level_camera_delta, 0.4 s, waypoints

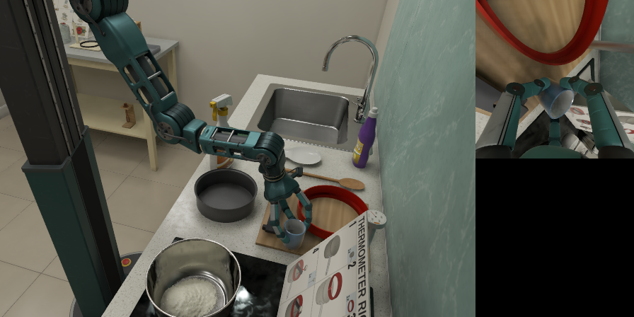R 187 676 645, 46 78 -43, 14 -54 -83, 45, tips 0 -18 153, 16 9 153, -48 28 154. Base. Camera 1641, 2 58 81, 100 -4 0

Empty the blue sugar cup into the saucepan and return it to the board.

R500501500500500500525t500486498i510506499m484509498 B500500500
